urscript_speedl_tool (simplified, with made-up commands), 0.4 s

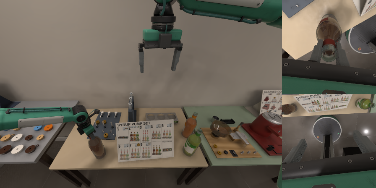R 63 145 356, 0 100 0, 99 0 14, 110. L -316 600 358, 1 100 0, 75 0 -66, 28. Base. Head -8 36. Camera 855, 0 60 80, 100 0 0

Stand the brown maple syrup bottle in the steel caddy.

right: speedl(in_tool([0.001, -0.002, 0.000, 0.00, 0.00, 0.00]), a=5)
right: rq_move(0)
left: speedl(in_tool([0.002, -0.001, -0.157, 0.00, 0.00, 0.00]), a=5)
left: rq_move(255)
set_base([0.000, 0.000, 0.000])
set_head([0.00, 0.00])
